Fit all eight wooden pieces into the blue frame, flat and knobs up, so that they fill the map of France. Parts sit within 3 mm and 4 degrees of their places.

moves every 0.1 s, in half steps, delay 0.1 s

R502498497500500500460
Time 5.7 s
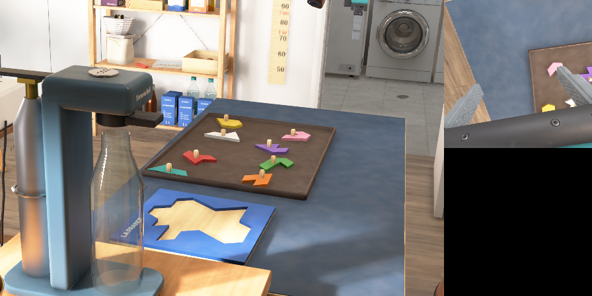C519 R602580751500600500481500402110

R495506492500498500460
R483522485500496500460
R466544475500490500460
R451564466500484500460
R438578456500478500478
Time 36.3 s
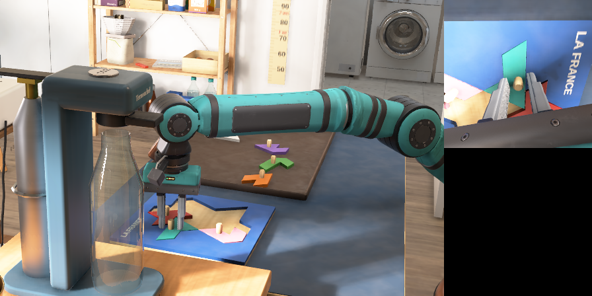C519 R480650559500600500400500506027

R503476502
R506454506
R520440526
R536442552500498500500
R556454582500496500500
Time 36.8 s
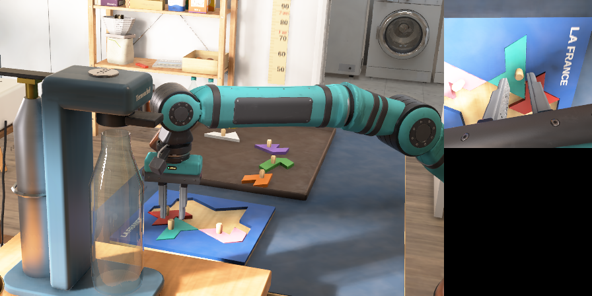C519 R482643563500600501400500506027

R569470602500492500500
R578484612500490500500
R579492617500488500500
R579496617500488500500
R579496617500488500500
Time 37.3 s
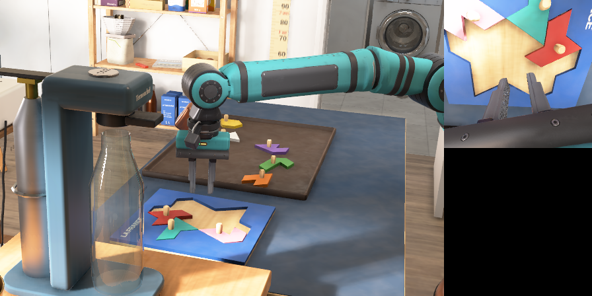C519 R498639587500600500400500498027

R580496615500488500500
R579494617500488500500
R577496616502488501500
R577496616503488499500
R578498614503490499500
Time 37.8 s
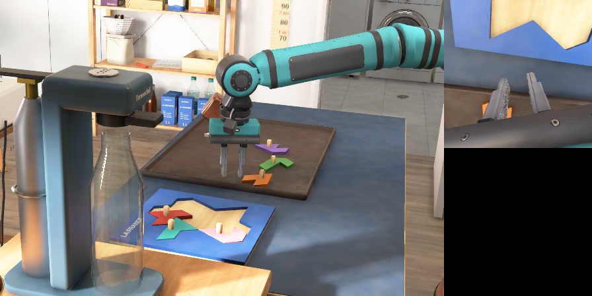C519 R514639612500600500401500489027

R577498613500490500500
R570504605500490500500
R560508590500490500500
R545518564503492499500
R532522545503494499500
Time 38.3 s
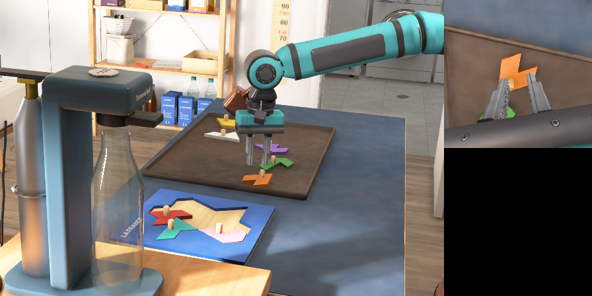C519 R528641633500600500402500482027

R517516522
R508506510500498500500
hold
hold
hold
R502512501
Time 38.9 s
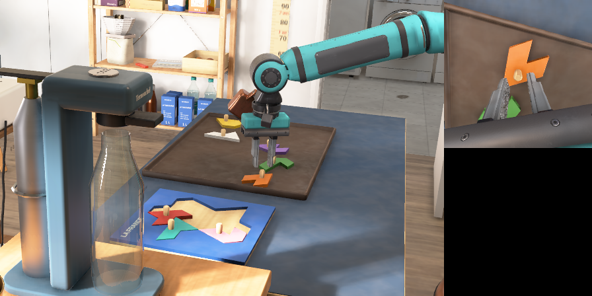C519 R530644636500600500402500480027

R502528501
R502536501
R502530501
R503520502
R503510502
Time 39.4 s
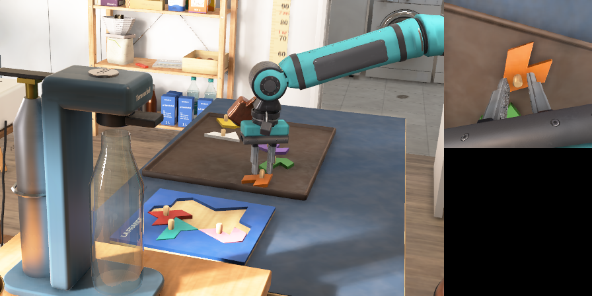C519 R530650636500600500402500480027

R502504501
hold
R502498501500500500473
hold
hold
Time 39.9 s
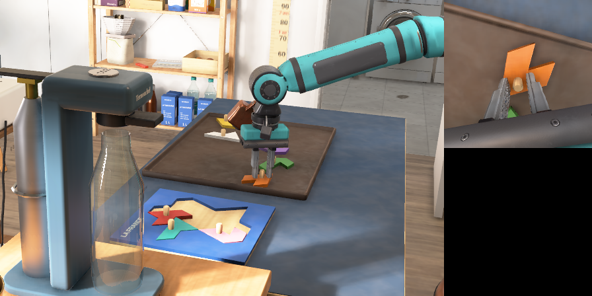C519 R530651636500600500402500480012

hold
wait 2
R502472501
R501448498
R495432481499496502500
R490434459500488500500
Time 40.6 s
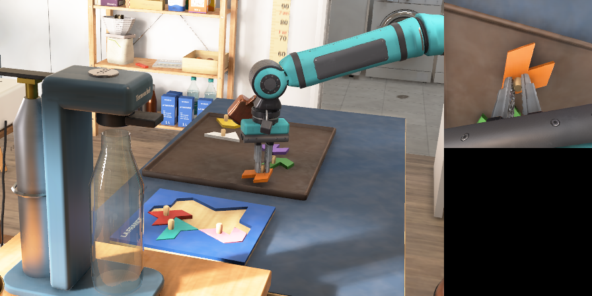C519 R530644635500600500402500480012

R479450427500476500500
R472466402500464500500
R469482388500456500500
R468490383500450500500
R468496383498450499500
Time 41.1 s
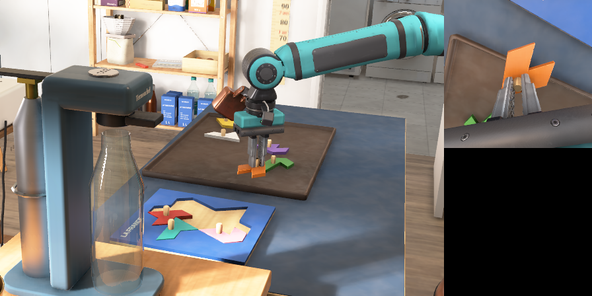C519 R524637615500600501411501455012

R468496383497448501500
R467498384497450501500
R468496383497448501500
R467500384497450501500
R468502390499450502500
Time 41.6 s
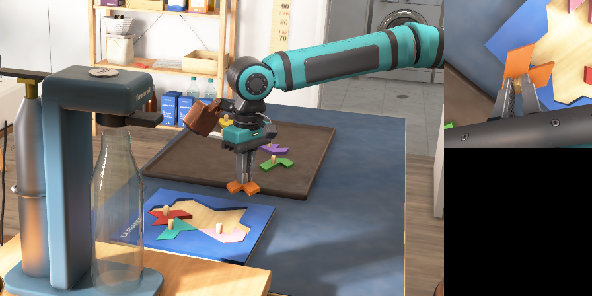C519 R516638586500600501438500421012

R472506402499452502500
R478510417500454500500
R484514441498464499500
R490518462498476499500
R497514482497488501500
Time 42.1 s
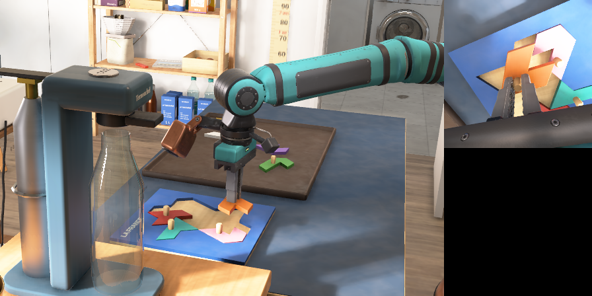C519 R511641571500600501463501407012

hold
hold
hold
hold
R502510501
R502522501500498500500
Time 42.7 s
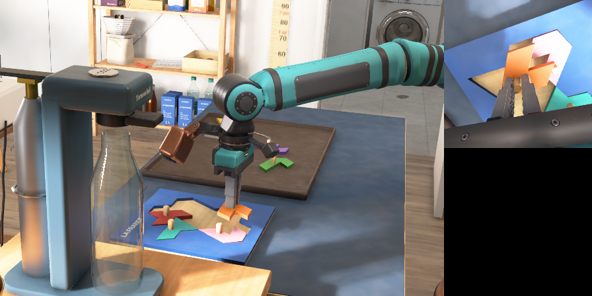C519 R511642571500600500464500407012

R502528501
R502526501
R502518501
R502512501
R502508501
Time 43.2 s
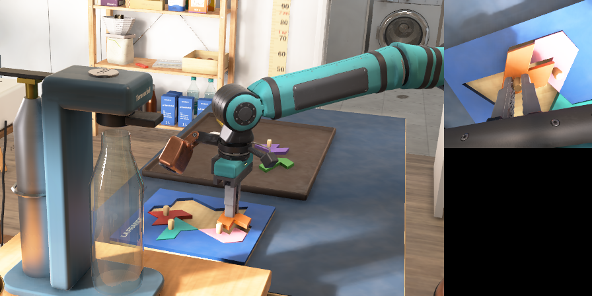C519 R511648570500600500464500407012

R502506501
R502506501
R502506501
hold
hold
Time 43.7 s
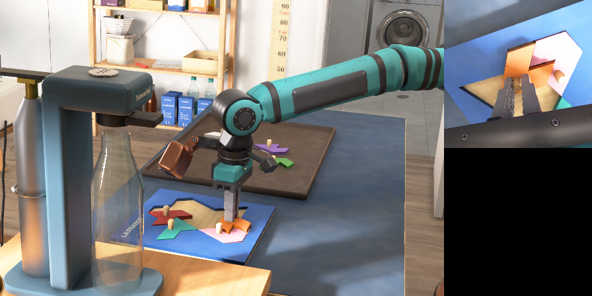C519 R511650570500600500464500407012

hold
R503496499
R504498498500502500500
R505500496
R504502498
hold
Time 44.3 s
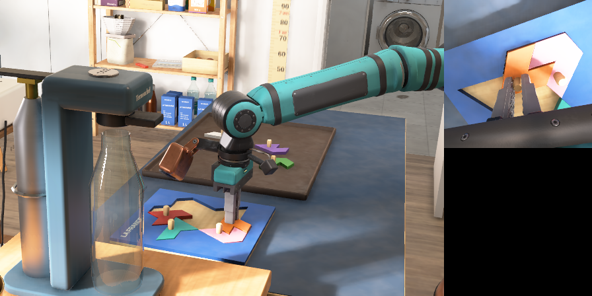C519 R511651570500600500464500407012

R502500501
hold
hold
R502500501500500500515
hold
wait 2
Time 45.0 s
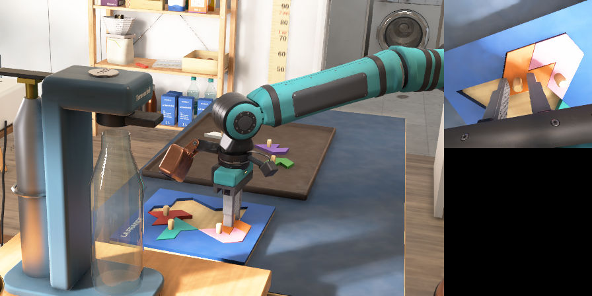C519 R511651570500600500464500407027

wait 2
R503472502
R503450507
R501434529
R500438558
R497456594
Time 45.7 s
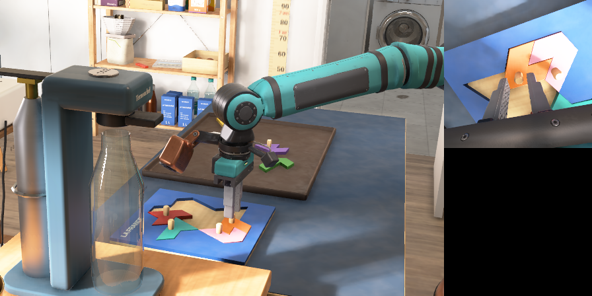C519 R511644572500600500464500407027

R497472617
R497486629500498500500
R497492633
R499496634
R499498634502498501500
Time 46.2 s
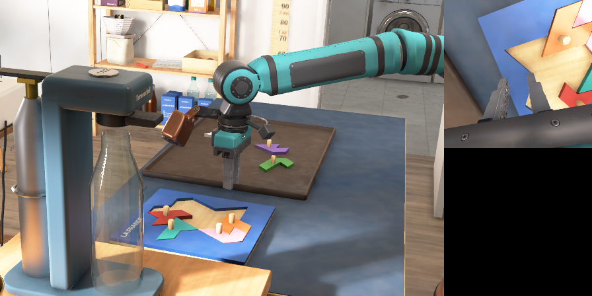C519 R510639601500600500464500407027

R499496634502496501500
R497496633
R496498635500496500500
R496496635
R497496633
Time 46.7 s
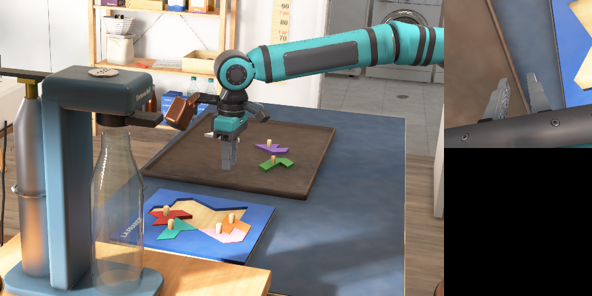C519 R509639627500600500467500406027

R497496633502498501500
R497496633
R499496634502496501500
R499496634
R497498633
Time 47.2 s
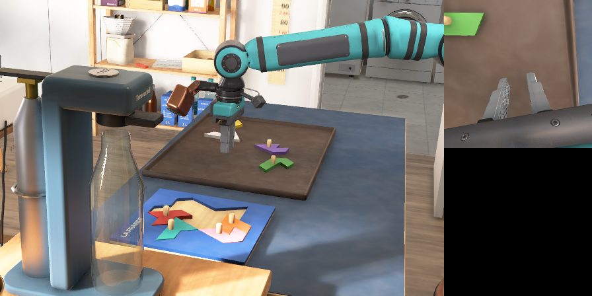C519 R508639659500600500469500405027

R497498633500498500500
R497498633
R497498633500496500500
R497498633
R497498633
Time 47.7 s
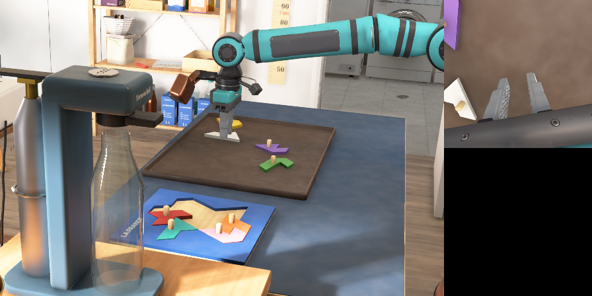C519 R507639685500600499470499405027

R497500629503498499500
R498506616
R498512597
R499516572
R500520547500498500500
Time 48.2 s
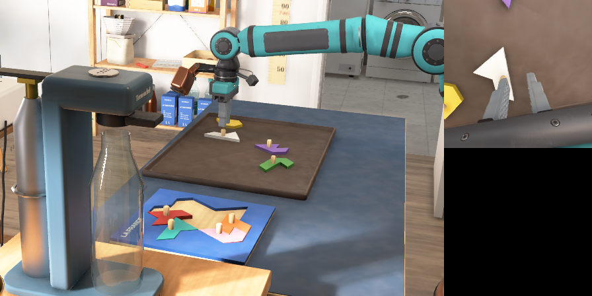C519 R506641710500600500471500404027

R500516523
R502506508
hold
hold
hold
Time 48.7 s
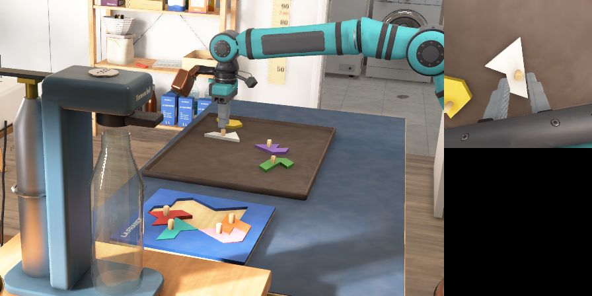C519 R506644715500600500472500404027

hold
hold
R502498497
R500498496
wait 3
R501512498
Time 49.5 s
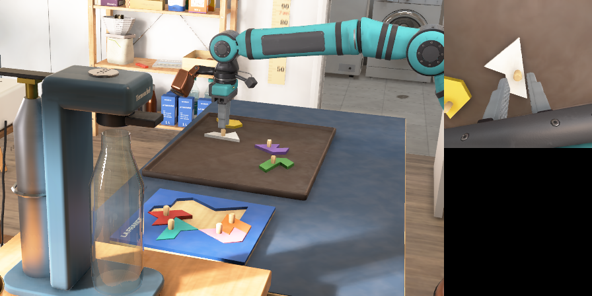C519 R506644715500600500472500404027

R501526498
R501534498
R503528499
R503518499
R503510499
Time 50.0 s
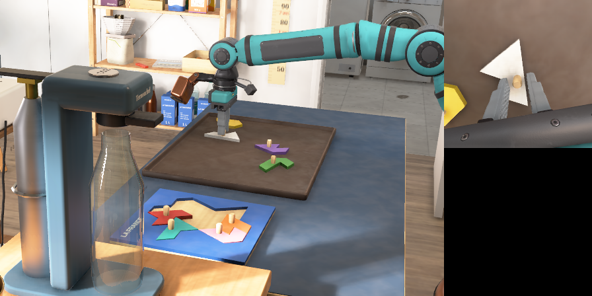C519 R506650715500600500472500404027

R501506498
hold
R501498498
R501496498502500501473
hold
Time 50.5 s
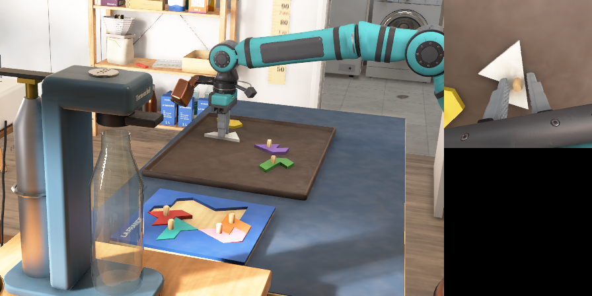C519 R506651715500600500472500404025

hold
hold
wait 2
R503472499
R500448496
R497430475
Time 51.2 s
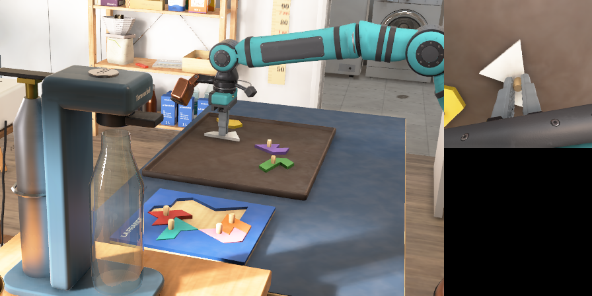C519 R506646714500600501472500404012

R491434448500498500500
R484450414500494500500
R480468390500490500500
R477482374500488500500
R476492369498484499500
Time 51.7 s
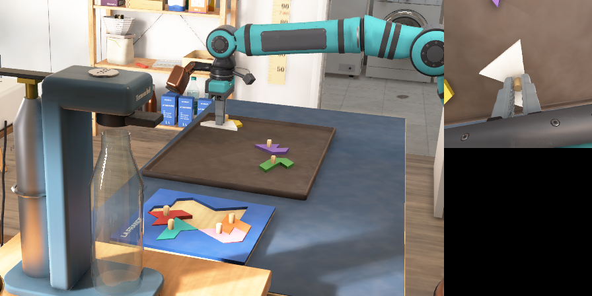C519 R502638697500600501477501403012

R476496369497482501500
R475498371497482501500
R475498371499482502500
R476496369500482500500
R476496369500480500500
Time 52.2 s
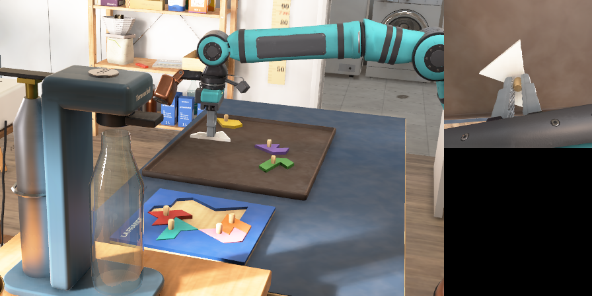C519 R496638668500600501490500400012

R476496369500480500500
R475498371497480501500
R475498371497480501500
R475498371497482501500
R477496372500482500500
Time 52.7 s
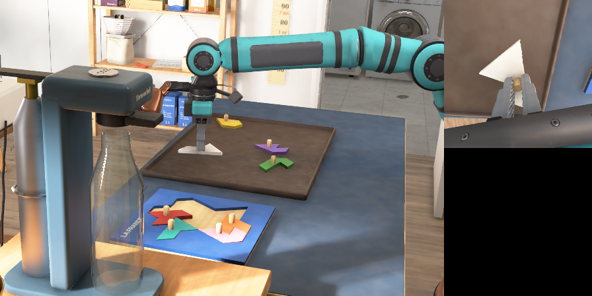C519 R490637637500600500507500400012

R477496372500482500500
R475498371500480500500
R477498372498480499500
R477498372498480499500
R475498373499482502500
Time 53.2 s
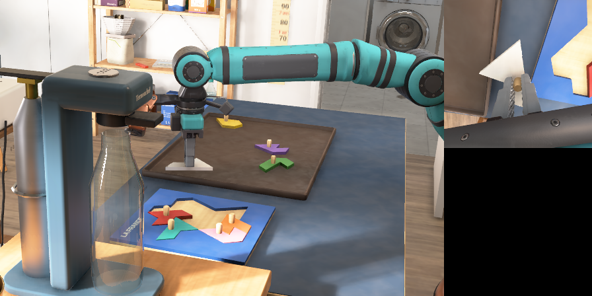C519 R485638611500600500520500402012

R476500376499482502500
R479504387499484502500
R482508405498488499500
R488516430498492499500
R493518454
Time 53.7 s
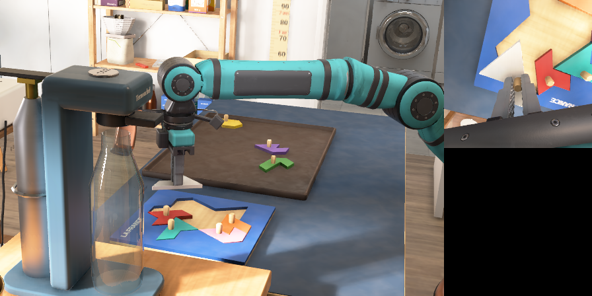C519 R480639588500600500531500405012

R498514476500496500500
hold
hold
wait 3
R502496504
R503496507
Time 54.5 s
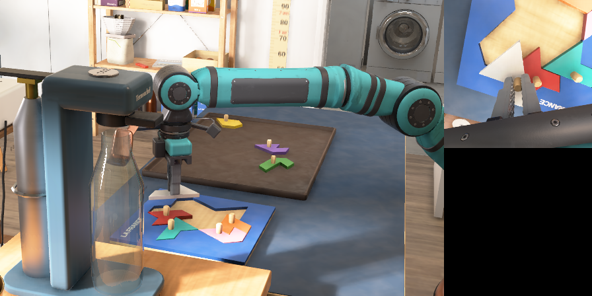C519 R479642584500600500532500405012

hold
hold
hold
R502510501
R502520501
R502528501
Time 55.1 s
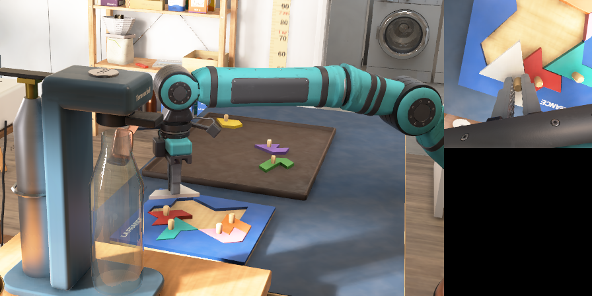C519 R479643585500600500532500405012

R502524501
R503518499
R503512502
R502510501
R503506502
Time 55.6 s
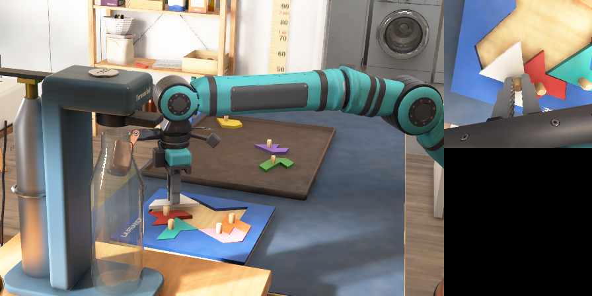C519 R479648585500600500532500405012

R502506501
R503504502
R502502501
hold
hold
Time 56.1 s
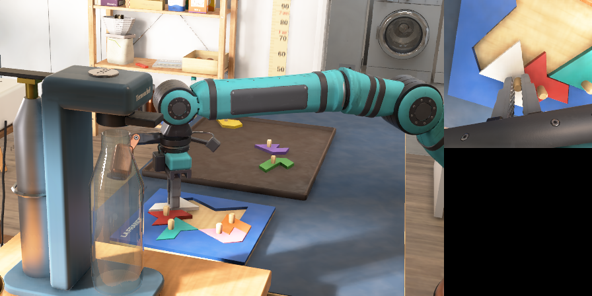C519 R479650585500600500532500405012

R500496500
R498498499
R498500499
R500502500
R502502501
